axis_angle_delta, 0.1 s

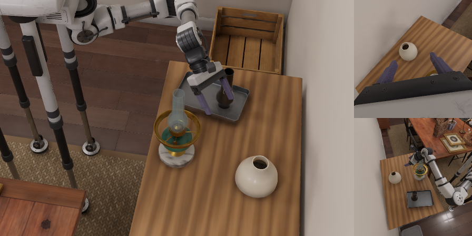R 742 -324 321, 49 -50 -72, -71 -71 0, 86. Camera 656 -1357 1595, -3 60 -80, 100 7 2

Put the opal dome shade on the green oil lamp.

position: 3.8 -0.2 -4.0; rotation: -0.78 -0.55 -0.30 1.7
